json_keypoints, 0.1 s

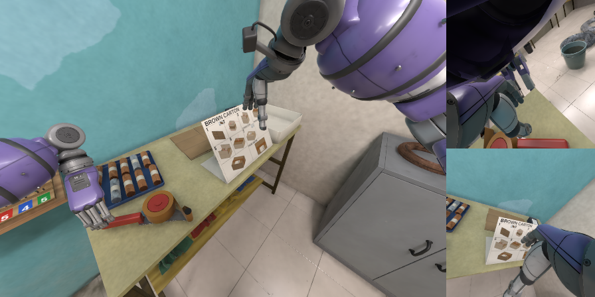R 475 -162 380, 0 0 -100, 100 0 0, 96, tips 15 -12 123, 21 106 124, 4 106 125, -13 107 122. L 414 285 141, -1 -1 -100, 90 44 -1, 46, tips 15 -16 124, 21 -77 126, 4 -77 126, -12 -78 122. Base. Camera 135 -16 542, 78 -15 -60, -18 -98 0
{"right": {"points": [474.6, -161.6, 500.3, 416.8, -161.5, 380.2, 532.8, -161.6, 380.5], "thumb": [14.9, -12.0, 123.1], "index": [21.1, 105.6, 124.2], "middle": [3.9, 106.3, 125.3], "ring": [-12.6, 106.7, 121.6]}, "left": {"points": [415.5, 286.5, 260.9, 444.1, 299.5, 140.5, 384.8, 270.6, 141.4], "thumb": [15.0, -16.4, 124.3], "index": [20.9, -77.2, 125.6], "middle": [4.1, -77.4, 125.8], "ring": [-12.4, -77.8, 121.6]}, "base": [0.0, 0.0, 0.000]}

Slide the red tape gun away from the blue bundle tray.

{"right": {"points": [474.6, -162.0, 500.3, 416.8, -161.8, 380.2, 532.8, -161.8, 380.4]}, "left": {"points": [444.4, 283.5, 235.7, 477.1, 288.9, 115.8, 411.9, 278.4, 115.7], "thumb": [15.1, -15.9, 124.6], "index": [20.9, -77.5, 125.6], "middle": [4.1, -77.6, 125.8], "ring": [-12.4, -77.6, 121.6]}}
